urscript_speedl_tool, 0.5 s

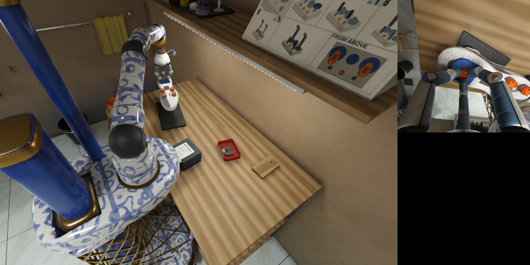R -199 590 1032, 1 100 1, 25 0 -97, 16, tips 0 -15 146, 13 8 146, -15 8 146. Base. Camera 807, 1 72 70, 100 -1 0

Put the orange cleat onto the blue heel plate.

speedl(in_tool([-0.002, 0.000, -0.001, 0.01, 0.00, -0.15]), a=5)
rq_move(220)
set_thumb([0.000, -0.036, 0.018])
set_index([0.046, 0.025, 0.030])
set_middle([-0.044, 0.026, 0.027])
set_base([0.000, 0.000, 0.000])
